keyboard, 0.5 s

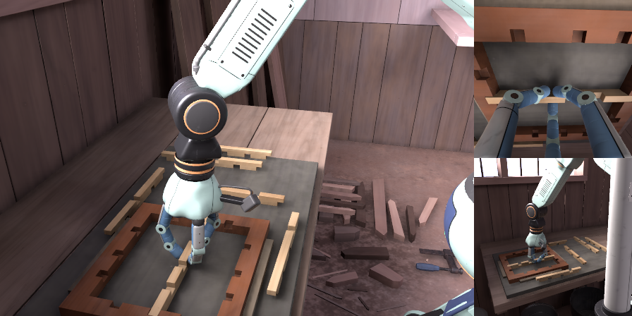R -74 465 577, -8 100 -1, -68 -6 -73, 13, tips 0 -14 146, 9 3 146, -18 10 147. Base. Camera 505, 0 45 89, 100 0 0

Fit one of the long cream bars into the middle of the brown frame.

> a1 r3 z14 thumb 0 -8 1 index 13 7 2 middle -6 3 2
